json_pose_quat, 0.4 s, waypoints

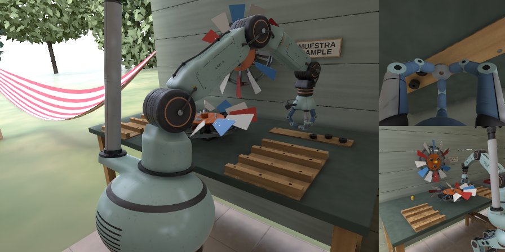R 572 -189 35, 1 0 -100, 87 49 1, 31, tips 0 -24 132, 20 12 131, -20 12 132. Base. Camera -472 -474 390, 70 64 -31, 66 -75 -6
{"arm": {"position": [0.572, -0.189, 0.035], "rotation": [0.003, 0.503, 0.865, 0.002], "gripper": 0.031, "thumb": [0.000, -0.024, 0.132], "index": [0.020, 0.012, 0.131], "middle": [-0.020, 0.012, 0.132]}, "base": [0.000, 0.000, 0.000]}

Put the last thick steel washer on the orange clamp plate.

{"arm": {"position": [0.572, -0.190, 0.044], "gripper": 0.016, "thumb": [0.000, -0.012, 0.125], "index": [0.005, 0.002, 0.121], "middle": [-0.005, 0.002, 0.121]}}
